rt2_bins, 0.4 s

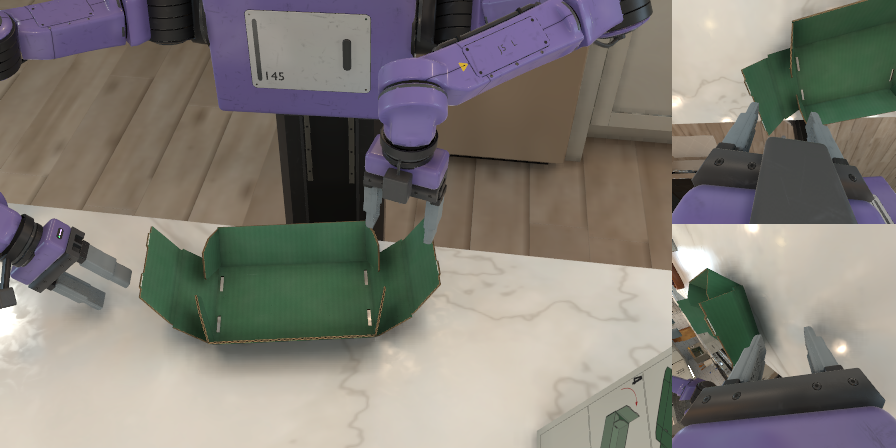R 539 -233 48, -11 68 -72, 11 -71 -69, 55. L 475 172 150, 0 -3 -100, -25 -97 3, 69. Base. Camera 1260 197 928, -70 -10 -71, -12 99 -2

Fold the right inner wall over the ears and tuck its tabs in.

0 128 128 128 128 128 128 106 131 117 120 129 127 71 50 128 128 128
